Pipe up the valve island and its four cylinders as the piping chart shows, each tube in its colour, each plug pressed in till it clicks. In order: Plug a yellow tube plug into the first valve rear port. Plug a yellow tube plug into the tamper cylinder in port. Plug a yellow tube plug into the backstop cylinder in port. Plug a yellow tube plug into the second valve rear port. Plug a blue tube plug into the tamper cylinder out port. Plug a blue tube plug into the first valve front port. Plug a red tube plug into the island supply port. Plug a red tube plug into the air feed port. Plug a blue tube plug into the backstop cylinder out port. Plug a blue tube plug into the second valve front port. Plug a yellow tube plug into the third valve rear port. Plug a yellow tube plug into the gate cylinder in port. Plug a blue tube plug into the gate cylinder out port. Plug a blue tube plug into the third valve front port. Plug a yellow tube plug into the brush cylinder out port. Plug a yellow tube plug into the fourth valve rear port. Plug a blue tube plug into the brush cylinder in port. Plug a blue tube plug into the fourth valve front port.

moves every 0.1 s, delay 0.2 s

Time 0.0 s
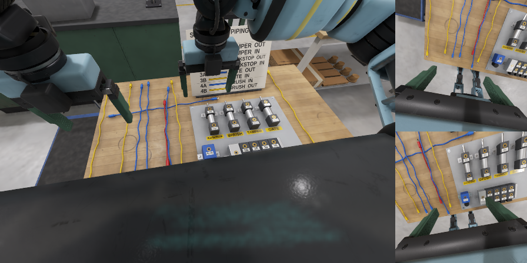C559 R508572327500600500599500515110e584528317 L451562293501600499599500516110e378521270 E491559

hold
R500505500e499509503 L500504500e500509504
R500514500499500500500e498527508 L500513501499500500500e500526511
R500523501498500500500e497542512 L500522502498500500500e500540517
R500525501e496545512 L500525501e500544517
R500524500e496541510 L500523500e500539514
R500518499e496532508 L500518499e501531511
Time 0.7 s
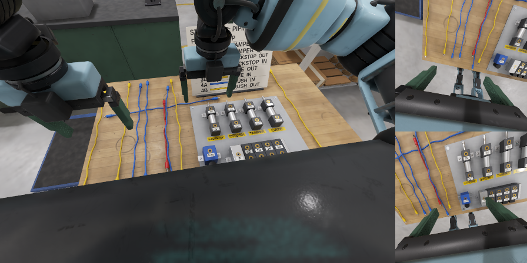C559 R509574323500600498599501515110e584532316 L452563289501600497599500516110e379525269 E491559

R500516499e496528507 L500517499e501527510
R500515500e496528507 L500516500e501526509
R500516500501500500500e495530507 L500517500501500500500e502527509
R500513500e494528506 L500514499e502525509
R500506500501500500500e494521505 L501507499501500500500e503518508
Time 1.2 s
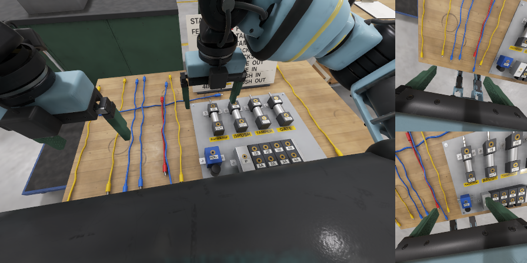C559 R510572316500600499599501515110e583539313 L453561282501600498599500516110e381530269 E491559

Re496509502 Le503507505
hold
hold
hold
R500501500
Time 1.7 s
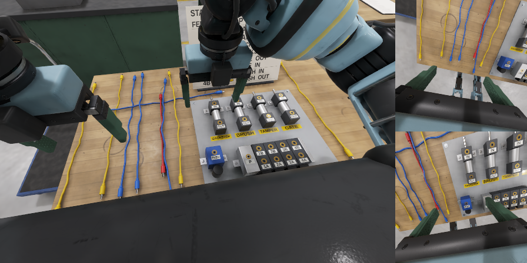C559 R510568313499600500599501515110e582541313 L453557279501600500599499516110e382532270 E491559

hold
R499501498499499500500
R498501496497499502500
R497502493495498503500e505498499
R496502490494498504500e507495499 L500500500
R494501488492498506500e507497499
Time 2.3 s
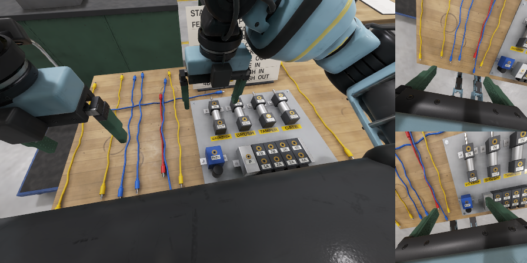C559 R509568312498600497599503516110e582542313 L453558279501600499599499516110e382532270 E491559

R493500485489497508500e509498498
R491498483488497510500e511496497
R490496481486498511500e511497497
R489493479484499512500e514495496
R487490479483500514500e513496496
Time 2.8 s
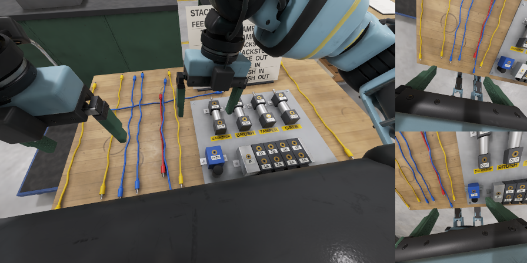C559 R506568305486597481597518519110e586540312 L453557279501600499599499516110e382532270 E491559

R485485479482502516500e515496495
R484480482481505517500e518495494
R483473486480507518500e519493493
R483469492479510519500e517496493
R482465500479513520500e519497492
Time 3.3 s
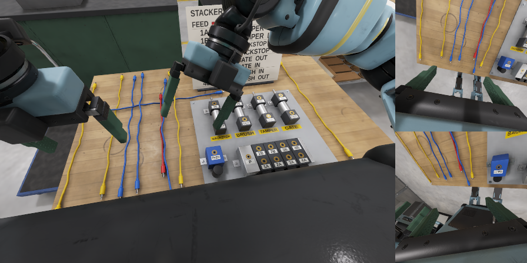C559 R497560293457575450586551503110e594537309 L453558279501600499599499516110e382532270 E491559

R483463508480516520500e520498491
R485460519480519520500e520496490
R488460529480522519500e520494489
R492464540480526517500e521496488
R498468550481528515500e520499488
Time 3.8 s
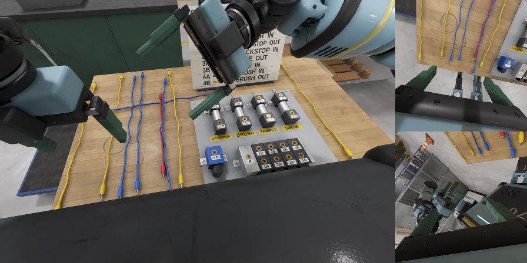C559 R488539298420531448555572458110e604534305 L453557279501600499599499516110e382532270 E491559

R505474558481530513500e518498488
R513481564482531511500e518496487
R521491567482532508500e517498487
R528500567481533505500e518499486
R534510565481532503500e516499487
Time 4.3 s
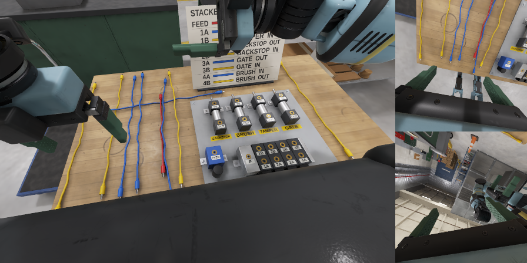C559 R490525324401498489508559420110e614532298 L453558279501600499599499516110e382532270 E491559

R540517559482530500500
R544524553482529498500
R547528545482527497500e513500487
R548534536481525496500e512502488
R547537527482522495500e510501489
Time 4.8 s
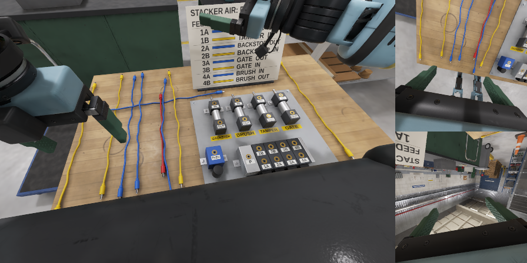C559 R513533361415503552450526417110e623531291 L453557279501600499599499516110e382532270 E491559

R544536520483519494500e509500490
R541532513483516494500e509499490
R537532507484514495500
R532529503486512495500
R526525500488510496500
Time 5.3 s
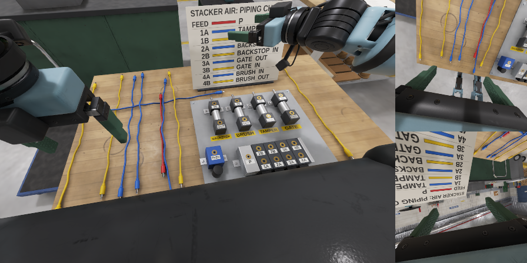C559 R537552373441532574424507436110e629532284 L453558279501600499599499516110e382532270 E491559

R522520498490508496500
R517515497492505497500
R511511497495503498500
R506507499497502499500
hold
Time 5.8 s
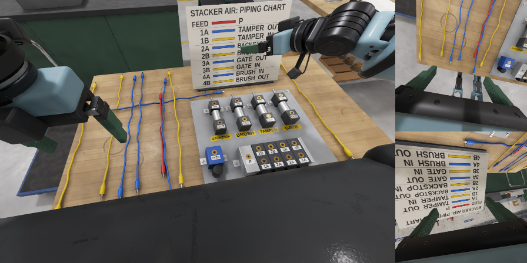C559 R549563372454549574416501447110e632531281 L453558279501600499599499516110e382532270 E491559

R500500500
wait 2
E501498
E511484
E527462
E537447
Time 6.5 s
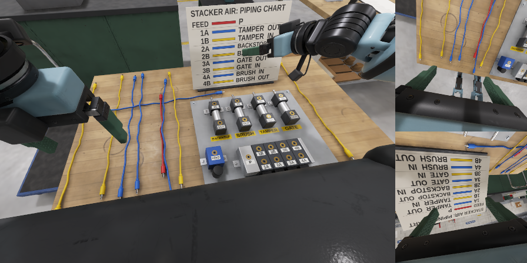C559 R551565372456552573414500448110e633532280 L453558279501600499599499515110e382532270 E491559

E534452
hold
hold
hold
hold
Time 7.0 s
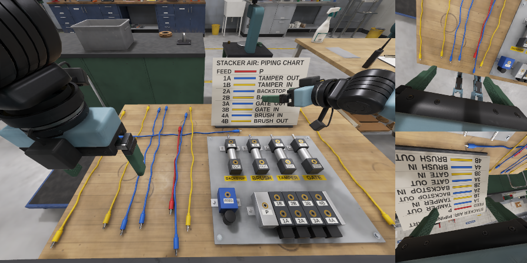C546 R572569360467552579408500462110e638536256 L461562283501600499600499500110e389536285 E500546

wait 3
R496506506499503500500 L509507499496501500500e507498504
R491512513499505500500 L519514499492502500500e513495508
R487518519498507499500 L527520499489502500500e519492511
R485522521498509499500 L533524497487502500500e523491513
R483523523498509499500 L535527494486503500500e529500516
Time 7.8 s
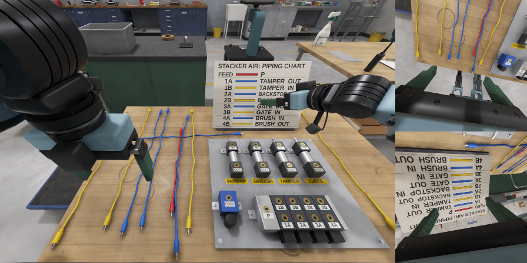C546 R570571362471552580406500466110e636536259 L465565282500600493600500498110e392535287 E500546

R483523524497509499500 L534529492486503501500
R484522522497509499500 L532528492487503501500
R486519519498508500500 L528524493489503500500
R489516516499507500500 L523519494491502500500
R491512512499505499500 L518515495493501500500
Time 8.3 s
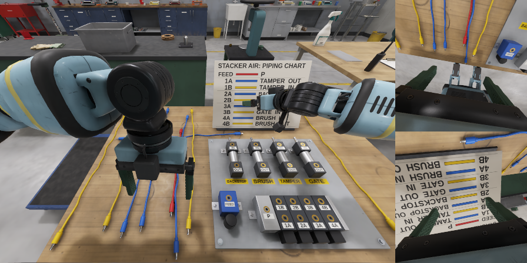C546 R561584374485557581402500482110e623540276 L483579279497595468600501493110e408538296 E500546

R494507506 L510509497496501500500
R498502502500501500500
hold
hold
hold
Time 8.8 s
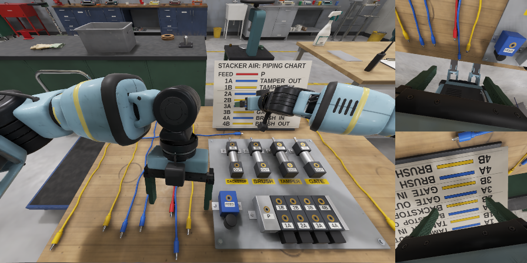C546 R557589380492558581401500490110e616543283 L491586277496590457600500491110e417544298 E500546

B500499500
B500496501
B499493501
B499491501
B499489502
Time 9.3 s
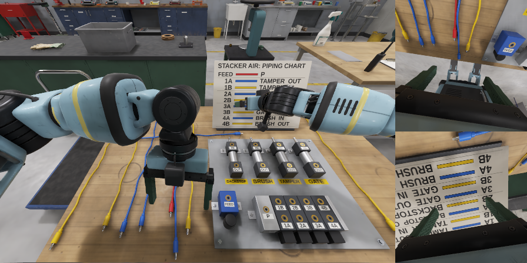C546 R557589380492558581401500490110e616543283 L491586277496590458600500491110e417544299 E500546

B499486503
B499484503
B499482503
R501500500 B498479503
B498477504
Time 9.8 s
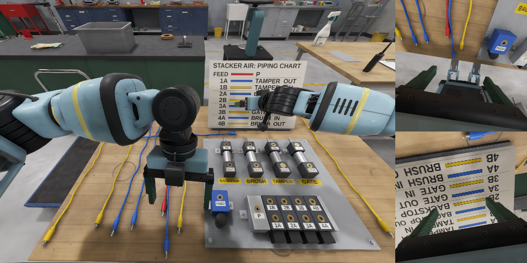C546 R557589380492558581401500490110e617543283 L491586277496591458600500491110e417544298 E500546

B498475504
B498473504
B498471505
B497469506
B497468505
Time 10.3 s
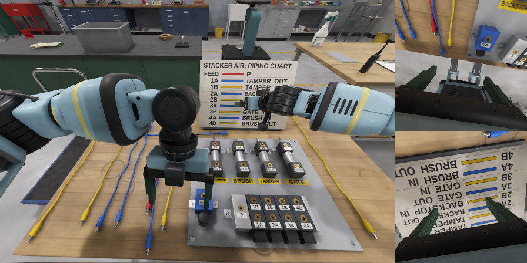C546 R558589380492558581401500490110e615543283 L491586277496591458600500491110e415544299 E500546

B497467505
B497465506
B497464507
B498463506
B497462506
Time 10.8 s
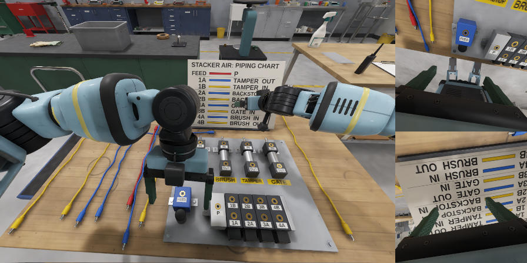C546 R558589380492558581401500490110e615543282 L491586277496590458600500491110e415544299 E500546

B497462506
B497461507
B497461507
B497461507
B497461506
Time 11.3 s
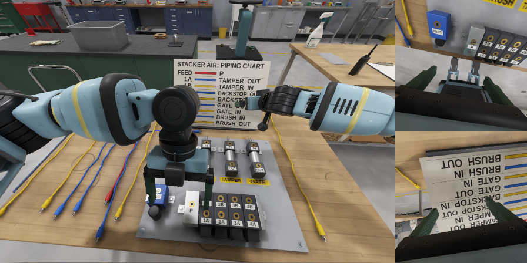C546 R558589380492558581401500490110e615543283 L491586277496591458600500491110e415544299 E500546

B497461506
B497461506
B497461507
B497462507
B497464506
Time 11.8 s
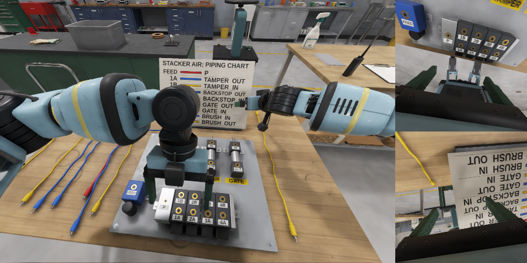C546 R557589380492558581401500490110e615543283 L491586277496591458600500491110e415544299 E500546

B497465506
B497466506
B497467505
B498469505
B498470505
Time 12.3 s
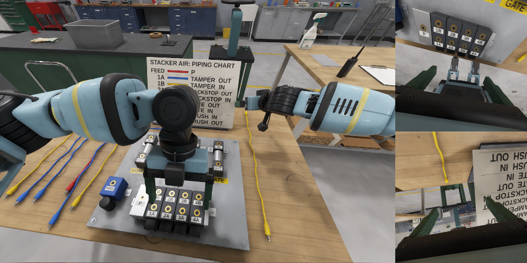C546 R557589380492558581401500490110e615543283 L491586277496591458600500491110e415544299 E500546

B498472505
B498474504
B498476504
B498478504
B498480504
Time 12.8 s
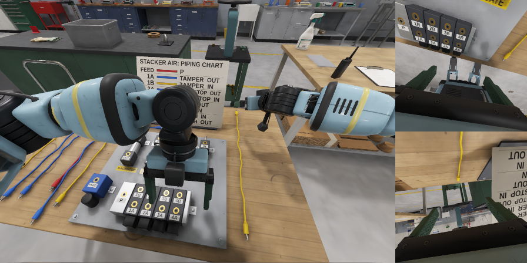C546 R557589380492558581401500490110e615543283 L491586277496591458600500491110e415544299 E500546

B498483503
B499485502
B499487502
B499489502
B499492501
